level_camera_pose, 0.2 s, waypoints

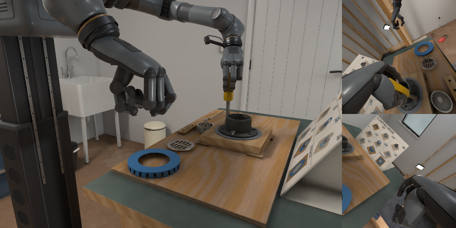R -48 114 390, 0 100 0, 96 -1 -27, 9, tips 17 29 107, 25 64 109, 6 44 75, -13 40 67. L 192 127 804, 0 100 1, 10 -1 99, 33, tips 17 -22 123, 26 -71 125, 6 -72 125, -13 -41 65. Base. Camera 319, 0 27 96, 100 0 0
R488529348500600500596499473009t500500500i500500500m500500500r500500500 L548532451500600501510499599033t500500500i500500500m500500500r500500500 B500500500

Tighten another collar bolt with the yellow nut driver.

R488529347500600500596499473009 L548532450500600500475500597033i500501500m500500499
